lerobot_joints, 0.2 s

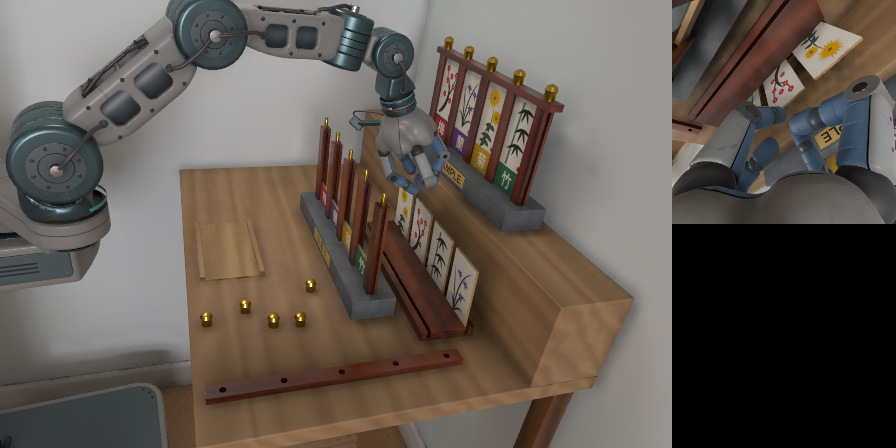R joints 56 -60 44 60 7 54 4, 745 -124 179, 37 -4 -93, 92 -10 38, 15, tips 0 -8 157, 21 0 125, 0 26 157, -21 0 125. Torso joints 581. Base. Camera 250 -878 595, 35 79 -50, 93 -36 9
{"j1.pos": 56.1, "j2.pos": -60.1, "j3.pos": 44.2, "j4.pos": 59.5, "j5.pos": 6.9, "j6.pos": 54.3, "j7.pos": 3.8, "grip.pos": 9, "thumb_x.pos": 0.0, "thumb_y.pos": -7.8, "thumb_z.pos": 156.9, "index_x.pos": 21.3, "index_y.pos": 0.0, "index_z.pos": 124.9, "middle_x.pos": 0.0, "middle_y.pos": 26.1, "middle_z.pos": 157.4, "ring_x.pos": -20.9, "ring_y.pos": 0.0, "ring_z.pos": 124.8, "t1.pos": 580.7, "forward.pos": 0.0, "left.pos": 0.0, "turn_left.pos": 0.0}

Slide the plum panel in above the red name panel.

{"j1.pos": 53.6, "j2.pos": -57.2, "j3.pos": 48.3, "j4.pos": 57.6, "j5.pos": 6.6, "j6.pos": 52.1, "j7.pos": 4.3, "grip.pos": 9, "thumb_x.pos": 0.0, "thumb_y.pos": -7.7, "thumb_z.pos": 156.9, "index_x.pos": 21.5, "index_y.pos": 0.0, "index_z.pos": 125.0, "middle_x.pos": 0.0, "middle_y.pos": 26.2, "middle_z.pos": 157.4, "ring_x.pos": -20.8, "ring_y.pos": 0.0, "ring_z.pos": 124.9, "t1.pos": 580.7, "forward.pos": 0.0, "left.pos": 0.0, "turn_left.pos": 0.0}
